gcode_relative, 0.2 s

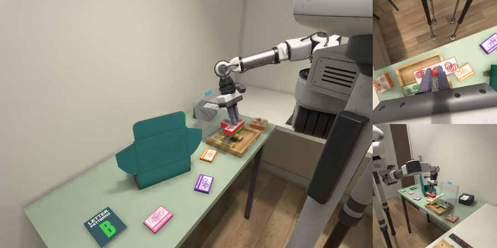R 575 -48 163, -36 -9 -93, -23 97 -1, 15. Base. Camera 6 522 599, 75 -43 -50, -51 -86 -2

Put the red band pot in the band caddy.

G91 G1 X-8.2 Y-30.8 Z-27.6 A0.0 B0.0 C0.0 S0.4
